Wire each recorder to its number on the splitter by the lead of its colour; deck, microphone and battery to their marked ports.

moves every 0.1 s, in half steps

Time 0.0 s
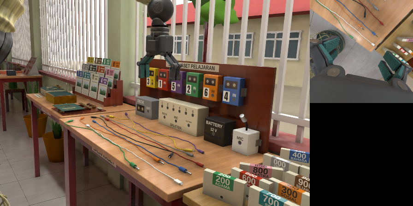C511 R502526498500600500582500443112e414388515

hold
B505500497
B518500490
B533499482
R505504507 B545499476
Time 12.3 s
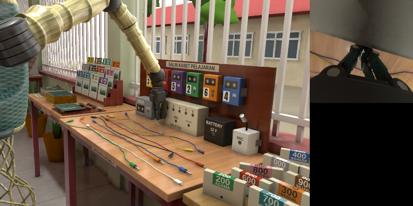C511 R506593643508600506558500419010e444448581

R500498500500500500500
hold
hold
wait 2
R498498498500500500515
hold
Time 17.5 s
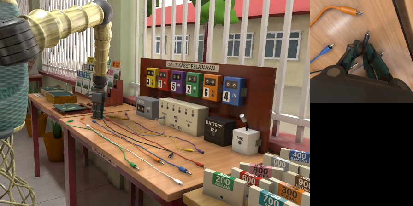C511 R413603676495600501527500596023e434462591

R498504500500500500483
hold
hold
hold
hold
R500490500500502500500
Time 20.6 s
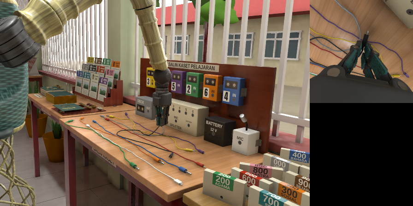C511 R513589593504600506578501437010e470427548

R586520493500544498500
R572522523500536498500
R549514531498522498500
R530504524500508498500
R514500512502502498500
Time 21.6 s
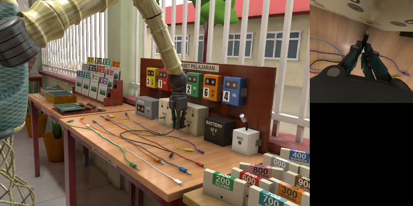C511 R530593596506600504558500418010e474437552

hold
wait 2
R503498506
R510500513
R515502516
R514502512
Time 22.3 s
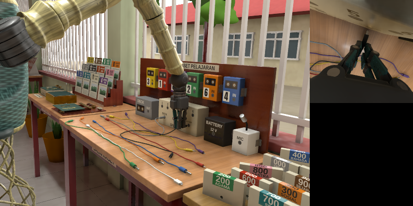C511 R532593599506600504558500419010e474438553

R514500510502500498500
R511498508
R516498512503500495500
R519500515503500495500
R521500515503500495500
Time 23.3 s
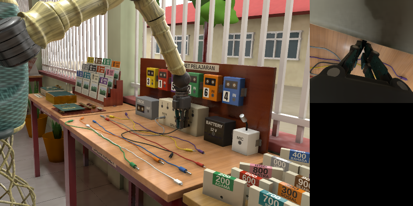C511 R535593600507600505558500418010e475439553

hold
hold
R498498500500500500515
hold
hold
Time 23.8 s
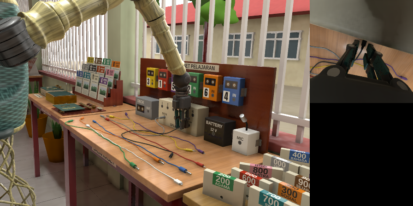C511 R535593600506600505558500418026e475439553

hold
R498498500
R495488497
R489474492500498500500
R466462477500490500500
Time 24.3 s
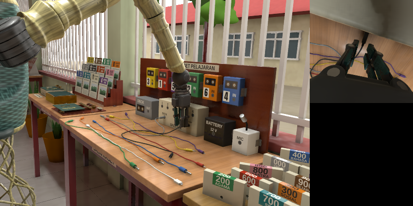C511 R533589599506600505559500419026e474437552

R446460464500484500500
R459474474500488500500e500460462
R484490490500494500500e522488460
Re533502462
R502502502e535506462
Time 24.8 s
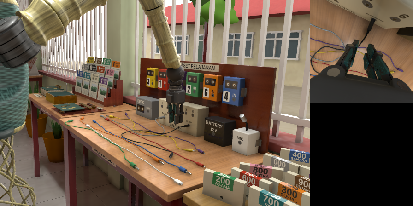C511 R527585595506600505565500424026e475429543

Re534508460
Re534508458
Re536508458
Re536512458
Re536514456
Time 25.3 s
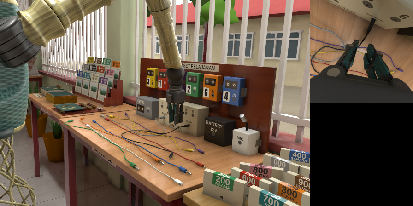C511 R527585595506600505565500424026e485431532

R498498500e537518454
Re539520451
R476496500500492500534e522508462
R431490501500480500500e494482485
R398488510500470500500e473468510
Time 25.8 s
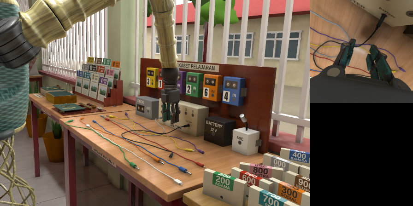C511 R517584595506600506572500431054e490432522

R389492526500468500500
R392500537498470500500
R395504539498470502500
R395504539500470502500e468492543
R393502539500470502500e466494544
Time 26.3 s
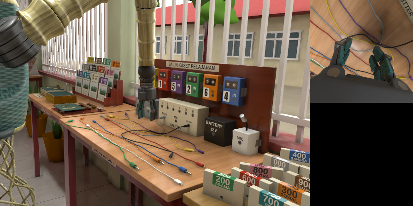C511 R488584604504600507589500454060e480426534

R393502539500470500500e461494549
R395504539500470500500
R395504539498470502500
R396504537498472502500
R395502539500472502500
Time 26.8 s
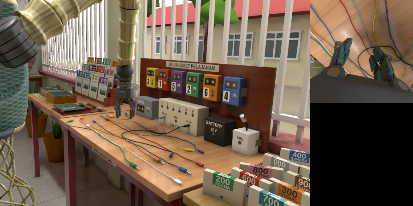C511 R460585615502600506598500480060e467425548

R395502539500470500500e459504545
R395504539500470500500
R396504537500470502500
R397504539500470502500
R395504539500470500500
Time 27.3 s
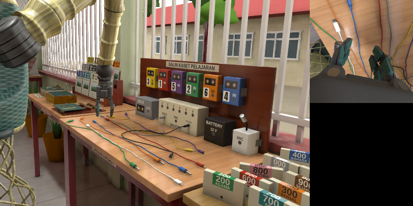C511 R431586625500600506600499509060e454427561

R395504539500470500500e458516543
R392504537500470500500
R400512536500472502500e472530541
R408520533500472502500e480538540
R429522523500478500500e479534534
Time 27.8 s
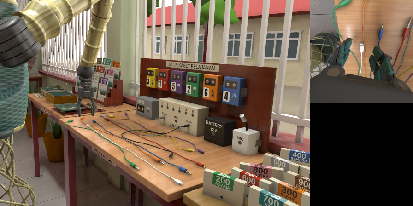C511 R404590635499600505593500536060e444433573

R454520515500486500500e482524525
R477514506500492502500e490514514
R492504501e497504505
hold
R500500500
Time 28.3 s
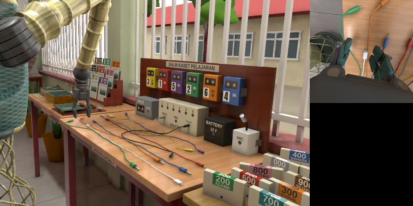C511 R400592636498600505592500540060e441436577

hold
hold
hold
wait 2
R496504501500496498465
R492508503498490498500
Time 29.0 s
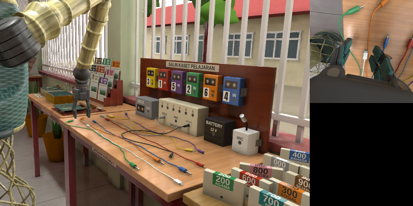C511 R399593636498600505591500541055e440437577

R485514508496484499500
R481520511495480497500
R483532509495480497500e497538523
R487540506496484499500
R494536503
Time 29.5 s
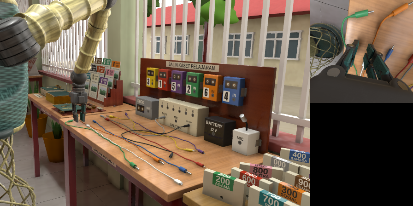C511 R395600638500600500583500555025e441446582

R500528502
R509516507
R520506511
R531500515502500500500
R536498512
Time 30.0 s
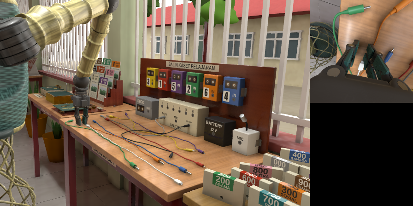C511 R399604641500600500583500556024e442450583

R535498492502500502500e530498483
R530498471502500502500e527486480
R528498459504500501500e517478479
R525500456
R524500458502500502500
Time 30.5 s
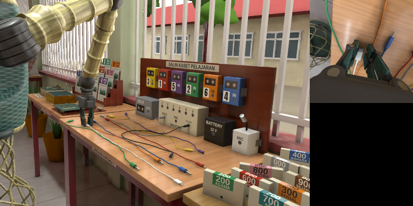C511 R407604634498600503583500556025e448446578

R526498459
R524498462502500502500
R521500466
R511502482
hold
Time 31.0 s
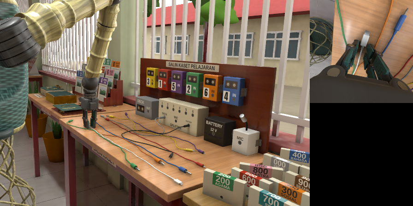C511 R413603625497600505583499556025e449441575

hold
R500504500500500500475
hold
hold
R500502500
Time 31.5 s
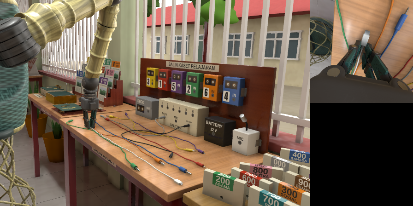C511 R413604625497600505583500556015e449441575

hold
hold
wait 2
R500488500
R502470500500504500500e515484481
R506440499500514500500
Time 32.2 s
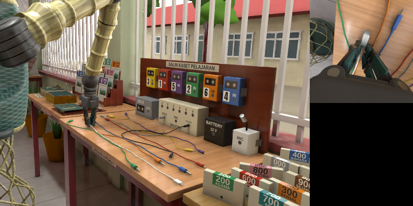C511 R413599625498600505584499554015e451439573

R510416498500526500500
R519406503500532502500
R532414507500536502500
R557438515500538502500e531468451
R580466522500538500500e538492462
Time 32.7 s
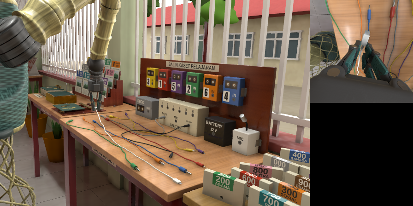C511 R423578627498600507597500524015e455425559

R597488527500538500500
R606500528502538500500
R608504519502538500500
R606506506502538500500e533512481
R606510491502540498500e531508479
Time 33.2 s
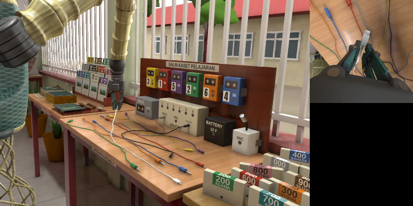C511 R452578631500600508599501488015e466428552

R604514480502538498500
R601516472502538498500
R597518462502538498500
R598520454502538498500
R597520450502538498500e528508471
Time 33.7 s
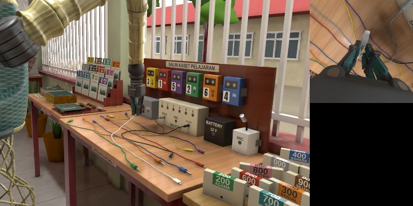C511 R480583622504600509589500454015e473429546

R597520448500538500500e532510471
R597522450500538500500e527512478
R597524460500538498500e526518484
R591526475500536498500e523526494
R584524505502534498500e519534507
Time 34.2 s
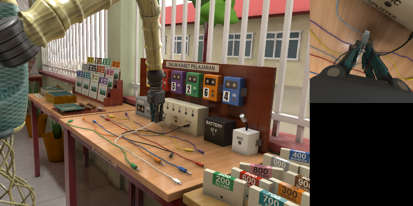C511 R506590612507599507567501426015e482434540

R571524527502528498500e513542520
R547516531500518498500e507534519
R528506524e506522511
R512498512e503510506
Re500502502
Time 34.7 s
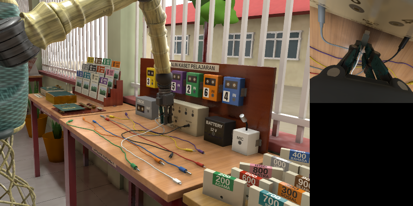C511 R516593617509599507558500419015e485442542

R500500500
hold
R500500502
R505500507
R512502514
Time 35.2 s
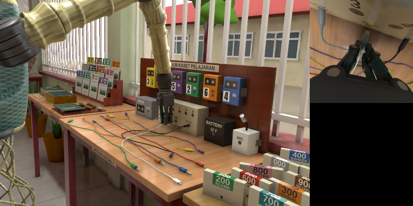C511 R517593619509599507558500419015e485443543

R514502514
R514500510
R514498510
R514498510
R516498514
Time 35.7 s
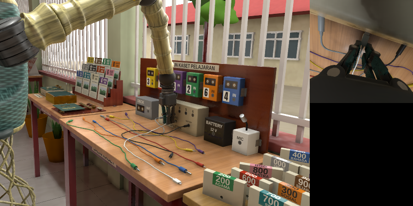C511 R519593621508600506559500419015e487446543

R521498515
R523500517
R518500513502502498500
R509500507
R500500500504500497500
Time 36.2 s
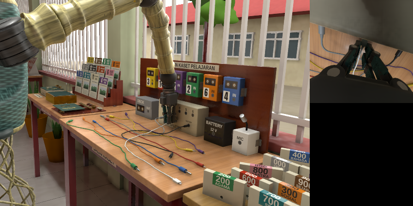C511 R520593621507600505558500418015e487447543

R498500498
hold
R498498498500500500500
hold
hold
R498498498500500500515
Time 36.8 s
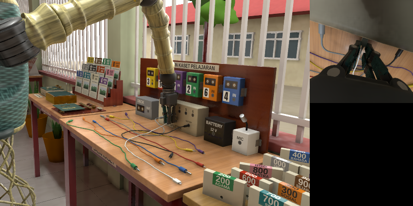C511 R520593621508600506558500419015e487446543

hold
hold
R500500500
R500498500
R496488499
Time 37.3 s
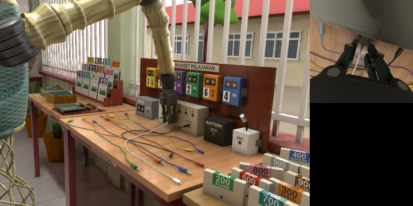C511 R520592621508600506558500419030e487446543

R489476492500502500500
R468464477500510500500
R447458460500522500530
R439466437498530502500e458428490
R441478418496536503500e461434486
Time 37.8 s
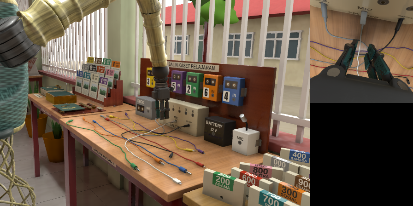C511 R509584610508600504543501410030e479432541

R454492404496536503500
R467500396498536502500
R473504393499536504500
R473504391499536504500
R473504393498536502500
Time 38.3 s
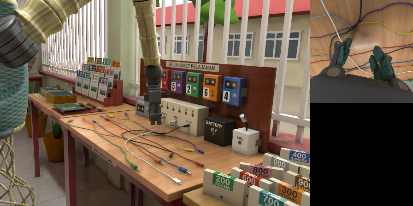C511 R500584582506600502510501400060e472419536

R473504393498536502500
R471504395498534502500
R473504395498534502500
R473506395499536504500
R473504395499536504500
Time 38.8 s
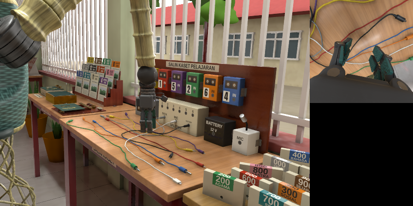C511 R493585553504600500476501403060e469412530

R473504395498534502500
R473504395498534502500
R474502397498534502500
R473504395500536502500
R473506395500536502500
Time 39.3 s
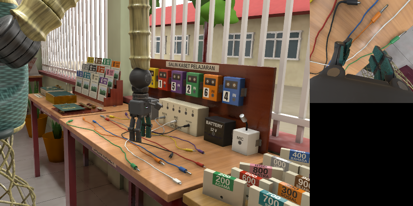C511 R486587523502600500445501416060e472410520

R474510397500534502500
R475516405500532502500
R477522417498530502500
R483522444498522502500e528522483
R489516467498514500500
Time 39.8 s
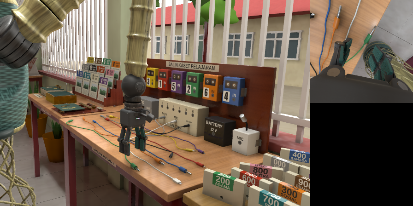C511 R480592502500600500426500433060e482414507

R494508487
R497502496500502500500
R500500500
hold
R500500502500500500466
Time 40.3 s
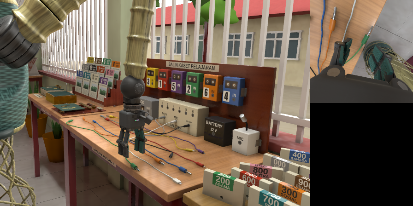C511 R480592501500600500424500434060e483415507

R498502502500502500500
R498508500500506500500
R500518500500514500500
R500526500500520500500
R498532500500520500500
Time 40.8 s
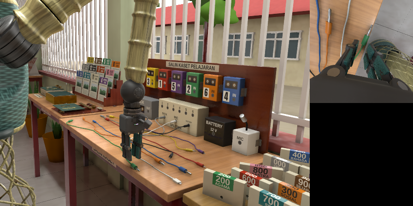C511 R480597501500600500417500444026e486419508

R498536498500520500500
R498530500500512500500
R500522500500506498500
R500514500
R498508500500500500500
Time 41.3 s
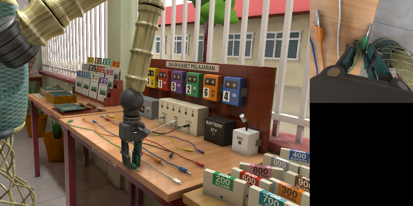C511 R480604501501600500413500451026e491427511

hold
R498502500500500500490
R498502500500500500474
hold
hold
hold
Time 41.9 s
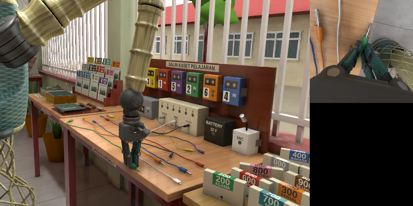C511 R480604501500600500413500450013e492427511

R500502500
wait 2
R500490500
R500474502500496500500
R501446506500488500500
R500422510500480500500
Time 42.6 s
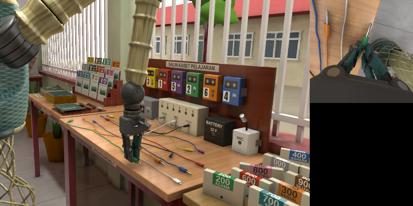C511 R480596502500600500416501445013e487420508

R503408518498472500500
R511408529498468500500
R528432550500466500500
R545462570500466500500
R556486584500466500500
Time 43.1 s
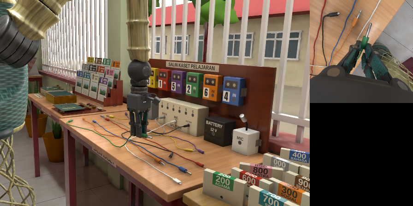C511 R487578514501600500436500423013e471402505

R559496590500468500500
R555498593500468500500e514518514
R549498593502468500500
R540500599502468500500
R530500603502468500500
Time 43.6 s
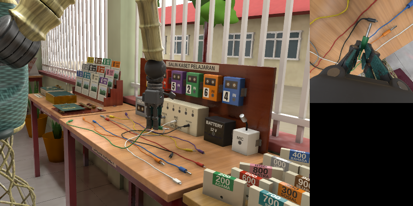C511 R500578540500600499463499407013e473406510

R519498606502466500500
R511496606502466498500
R502496605502468498500
R494496606502468500500e505522534
R491496607502468500500e507522531
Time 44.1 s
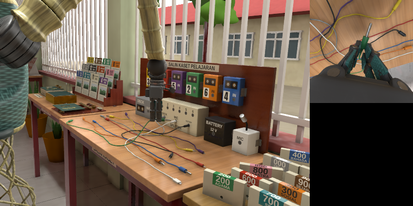C511 R502577570501600500494500400013e474412521

R486496603500468500500
R480496602502470500500
R476496603502470500500
R476494605502470500500
R478496603502470500500
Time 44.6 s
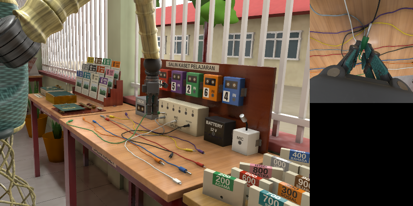C511 R496576598501600500522500402013e473418533

R478496605502468500500e504534538
R480498604500468500500
R492502604500468500500
R507506598502466500500
R531514578502470500500
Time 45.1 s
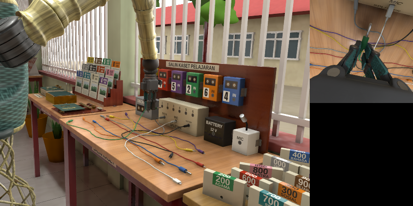C511 R494576625501600499551499414013e474429545

R547518555502478500500
R544514534502486500500e531544501
R531506519502494500500e522528497
R513500508e508510499
R502498502
